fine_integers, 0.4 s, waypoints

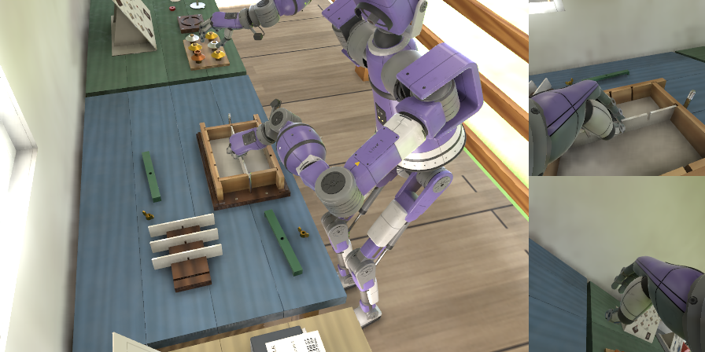R 395 -529 224, 39 -41 -82, 81 -28 52, 40, tips 15 19 124, 24 74 126, 6 74 126, -10 40 66. L 436 -149 45, 0 -48 -88, -99 10 -5, 0, tips 15 -38 124, 23 -52 125, 7 -52 125, -10 -38 62. Base. Camera 751 873 946, -26 -68 -69, -93 37 0
39492,-52890,22397,21241,13997,1460,3991,1453,1900,12447,2427,7378,12594,603,7405,12551,-975,3969,6616,43559,-14888,4479,18415,-20550,5299,0,1547,-3758,12379,2309,-5166,12537,679,-5163,12503,-1043,-3832,6155,0,0,0

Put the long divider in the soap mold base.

39518,-52908,22374,21244,13999,1458,3996,1455,1910,12448,2423,7327,12571,599,7360,12526,-974,3969,6626,43630,-14842,5221,18387,-20575,5261,430,1559,-3439,12395,2313,-5473,12569,712,-5471,12523,-1050,-3913,6100,1,-26,-1
